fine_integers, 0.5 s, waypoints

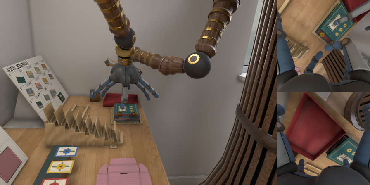R 564 -260 45, 1 -8 -100, -12 99 -8, 195, tips 0 -137 159, 138 0 162, 0 138 162, -138 0 162. L 508 -7 136, 3 -26 -97, 27 -93 26, 14, tips 0 17 163, 146 0 157, 0 -17 162, -146 0 158. Base. Camera 318 795 434, 15 -94 -30, -98 -18 6
56397,-26005,4485,-1915,31250,-1201,19540,0,-13681,15888,13781,-13,16173,-37,13799,16158,-13751,14,16188,50763,-725,13643,28501,3920,-58,1416,0,1706,16284,14627,-6,15714,-2,-1670,16237,-14566,4,15751,0,0,0

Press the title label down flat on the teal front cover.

56010,-26433,4985,-1401,31308,-1239,19540,0,-13684,15824,13831,-15,16190,-14,13794,16139,-13844,16,16185,50777,-737,13629,28511,3920,-57,1446,0,1723,16298,14598,-6,15773,-66,-1661,16278,-14572,4,15743,-2,9,0
